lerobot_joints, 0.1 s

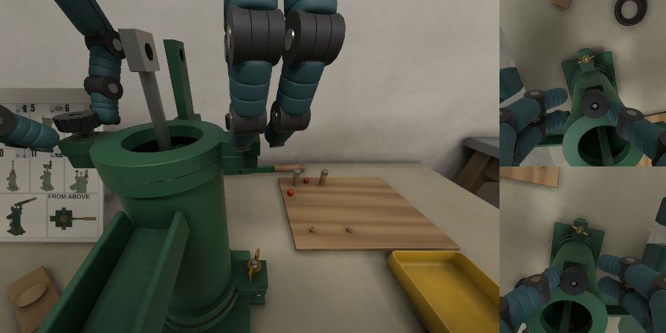R joints 108 40 -75 116 -77 85 84, 329 -1 276, 0 1 -100, -97 -23 0, 32, tips 0 -28 146, 12 21 146, -12 21 147. L joints 129 64 -106 130 -68 66 65, 325 130 278, 1 0 -100, 96 -27 1, 34, tips 0 29 146, 12 -22 147, -12 -22 147. Torso joints 480. Base. Head 0 30. Camera 200 1 309, 86 0 -50, 0 -100 0
{"right_j1.pos": 107.6, "right_j2.pos": 40.5, "right_j3.pos": -75.5, "right_j4.pos": 115.5, "right_j5.pos": -76.7, "right_j6.pos": 85.1, "right_j7.pos": 84.2, "right_grip.pos": 25, "right_thumb_x.pos": 0.0, "right_thumb_y.pos": -27.9, "right_thumb_z.pos": 146.4, "right_index_x.pos": 11.5, "right_index_y.pos": 21.3, "right_index_z.pos": 146.4, "right_middle_x.pos": -11.5, "right_middle_y.pos": 21.4, "right_middle_z.pos": 146.8, "left_j1.pos": 128.9, "left_j2.pos": 64.3, "left_j3.pos": -105.9, "left_j4.pos": 130.1, "left_j5.pos": -67.6, "left_j6.pos": 65.6, "left_j7.pos": 64.9, "left_grip.pos": 27, "left_thumb_x.pos": 0.0, "left_thumb_y.pos": 29.4, "left_thumb_z.pos": 146.5, "left_index_x.pos": 11.5, "left_index_y.pos": -21.8, "left_index_z.pos": 146.8, "left_middle_x.pos": -11.5, "left_middle_y.pos": -21.8, "left_middle_z.pos": 146.7, "t1.pos": 480.0, "forward.pos": 0.0, "left.pos": 0.0, "turn_left.pos": 0.0, "pan.pos": -0.1, "tilt.pos": 30.1}

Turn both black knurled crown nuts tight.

{"right_j1.pos": 107.1, "right_j2.pos": 41.8, "right_j3.pos": -75.9, "right_j4.pos": 113.5, "right_j5.pos": -76.5, "right_j6.pos": 85.6, "right_j7.pos": 80.7, "right_grip.pos": 22, "right_thumb_x.pos": 0.0, "right_thumb_y.pos": -21.9, "right_thumb_z.pos": 145.4, "right_index_x.pos": 11.5, "right_index_y.pos": 21.5, "right_index_z.pos": 146.8, "right_middle_x.pos": -11.5, "right_middle_y.pos": 21.7, "right_middle_z.pos": 146.9, "left_j1.pos": 128.4, "left_j2.pos": 61.1, "left_j3.pos": -105.2, "left_j4.pos": 127.2, "left_j5.pos": -66.8, "left_j6.pos": 65.3, "left_j7.pos": 64.9, "left_grip.pos": 21, "left_thumb_x.pos": 0.0, "left_thumb_y.pos": 22.2, "left_thumb_z.pos": 145.5, "left_index_x.pos": 11.5, "left_index_y.pos": -21.4, "left_index_z.pos": 146.7, "left_middle_x.pos": -11.5, "left_middle_y.pos": -21.8, "left_middle_z.pos": 146.6, "t1.pos": 480.1, "forward.pos": -0.1, "left.pos": -0.1, "turn_left.pos": 0.0, "pan.pos": -0.1, "tilt.pos": 30.1}
